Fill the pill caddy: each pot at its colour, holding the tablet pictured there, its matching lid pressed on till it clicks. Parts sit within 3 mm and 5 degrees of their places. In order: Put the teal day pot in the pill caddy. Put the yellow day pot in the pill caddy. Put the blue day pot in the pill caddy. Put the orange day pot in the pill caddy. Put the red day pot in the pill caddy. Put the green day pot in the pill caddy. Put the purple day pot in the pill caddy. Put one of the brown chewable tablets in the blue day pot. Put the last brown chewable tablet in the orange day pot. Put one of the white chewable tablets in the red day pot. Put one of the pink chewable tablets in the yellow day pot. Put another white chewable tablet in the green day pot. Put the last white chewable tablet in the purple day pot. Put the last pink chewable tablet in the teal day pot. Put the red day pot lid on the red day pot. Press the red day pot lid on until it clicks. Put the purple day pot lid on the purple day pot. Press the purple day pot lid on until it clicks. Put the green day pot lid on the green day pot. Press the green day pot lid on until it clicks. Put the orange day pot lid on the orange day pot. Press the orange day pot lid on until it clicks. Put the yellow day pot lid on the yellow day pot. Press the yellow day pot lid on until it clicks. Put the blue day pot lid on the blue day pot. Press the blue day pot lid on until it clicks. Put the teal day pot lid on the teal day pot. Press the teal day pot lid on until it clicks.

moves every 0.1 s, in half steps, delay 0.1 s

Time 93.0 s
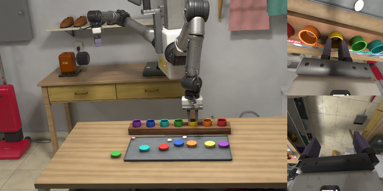C519 R418609836500600500482500598094e455578908 L546674654500600500401500512022e557548671

hold
hold
L498492496
L493486489500500500508
L483490470
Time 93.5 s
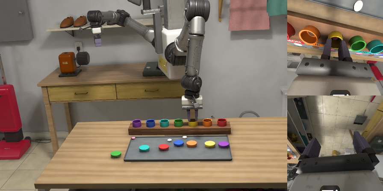C519 R418609837500600500482500598094e455578908 L546673653500600500401500512022e558548671

L472500448
L460512427
L455524416
L460536427
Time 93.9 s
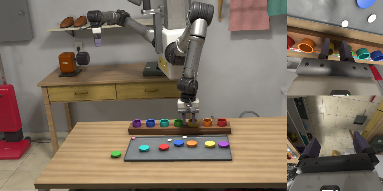C519 R418609836500600500482500598094e455578908 L539674641500600500401500512030e561552668

L470542446
L483538470
L493528487
L498514496
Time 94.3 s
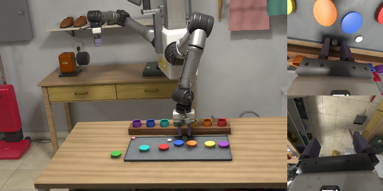C519 R418609836500600500482500598094e455578908 L533682631500600500401500512030e559562659

hold
L500500500
hold
L500502500500498500495
L500508500
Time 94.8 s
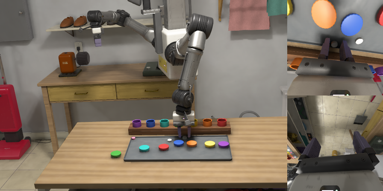C519 R418609836500600500482500598094e455578908 L533683631500600500401500512030e558564658

L500516500
L500518500
L500516500500500500495
L500510500
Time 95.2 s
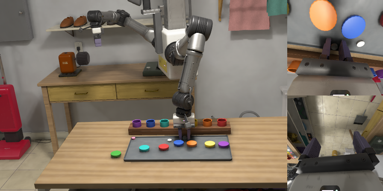C519 R418609836500600500482500598094e455578908 L533686630500600500401500511021e557566657

hold
hold
L500500500500500500495
hold
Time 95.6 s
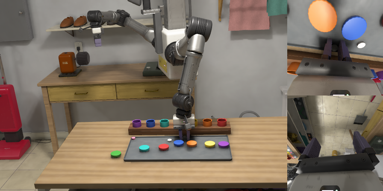C519 R418609836500600500482500598094e455578908 L533687630500600500401500511019e557567656

hold
hold
L500500500500500500495
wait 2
L500490500
L500476502
L499458510
